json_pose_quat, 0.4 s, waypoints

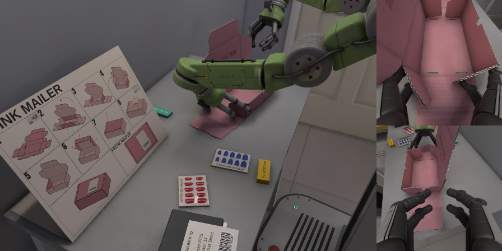R 459 -206 138, 11 70 -71, 99 -15 0, 30, tips 19 -23 147, 18 23 147, -18 23 146, -18 -23 146. L 440 92 28, -7 -67 -74, -100 10 1, 126, tips 19 98 133, 18 -60 147, -18 -47 148, -18 52 145. Base. Camera 33 893 612, 45 -66 -60, -83 -56 0
{"right": {"position": [0.459, -0.206, 0.138], "rotation": [0.249, -0.701, -0.603, -0.289], "gripper": 0.030, "thumb": [0.019, -0.023, 0.147], "index": [0.018, 0.023, 0.147], "middle": [-0.018, 0.023, 0.146], "ring": [-0.018, -0.023, 0.146]}, "left": {"position": [0.440, 0.092, 0.028], "rotation": [0.272, 0.626, -0.690, 0.241], "gripper": 0.126, "thumb": [0.019, 0.098, 0.133], "index": [0.018, -0.060, 0.147], "middle": [-0.018, -0.047, 0.148], "ring": [-0.018, 0.052, 0.145]}, "base": [0.000, 0.000, 0.000]}

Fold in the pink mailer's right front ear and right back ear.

{"right": {"position": [0.460, -0.206, 0.137], "rotation": [0.249, -0.701, -0.603, -0.288], "index": [0.018, 0.023, 0.146]}, "left": {"position": [0.434, 0.087, 0.014], "rotation": [0.272, 0.627, -0.688, 0.246], "thumb": [0.019, 0.098, 0.134], "index": [0.018, -0.049, 0.148], "middle": [-0.017, -0.045, 0.149], "ring": [-0.018, 0.046, 0.147]}}
